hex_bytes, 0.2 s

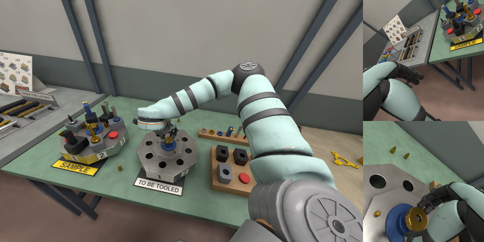R -25 393 372, 1 100 0, 57 0 82, 40, tips 13 13 104, 20 66 105, 5 66 105. L -386 166 -116, 0 100 0, 58 0 -81, 81, tips 13 10 103, 18 -89 104, 3 -90 105. Base. Head -36 31. Camera 1367, 5 61 79, 100 -8 0

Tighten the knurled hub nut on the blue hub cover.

8018078017FF80E2B17FB800800800800800800800800800800800800800800800000800800800800800800800800800800800800800800
